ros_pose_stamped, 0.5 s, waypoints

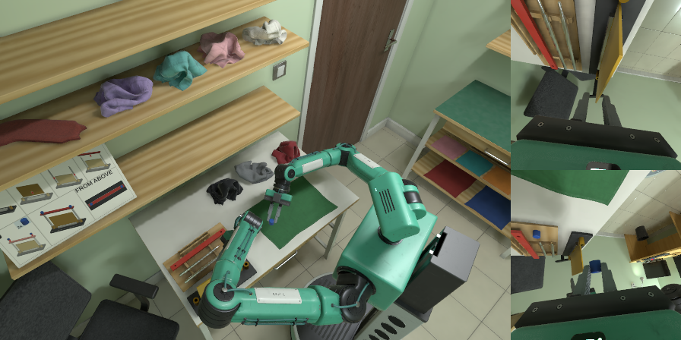R 476 53 176, -25 78 -57, -95 -30 0, 20. L 518 332 187, 19 65 -74, -96 27 -1, 26. Base. Camera 84 673 1405, 39 -50 -77, -80 -60 -1
right_pose: {position: {x: 0.4757, y: 0.0533, z: 0.1765}, orientation: {x: -0.715, y: 0.525, z: 0.372, w: 0.273}}
right_gripper: {position: 0.0204}
left_pose: {position: {x: 0.5175, y: 0.3323, z: 0.1873}, orientation: {x: -0.564, y: 0.741, z: 0.216, w: 0.293}}
left_gripper: {position: 0.0255}
base: {forward: 0.0000, left: 0.0000, turn_left: 0.000}

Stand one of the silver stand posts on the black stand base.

right_pose: {position: {x: 0.4771, y: 0.0527, z: 0.1751}, orientation: {x: -0.715, y: 0.525, z: 0.372, w: 0.273}}
right_gripper: {position: 0.0000}
left_pose: {position: {x: 0.5926, y: 0.2781, z: 0.1719}, orientation: {x: -0.578, y: 0.719, z: 0.244, w: 0.299}}
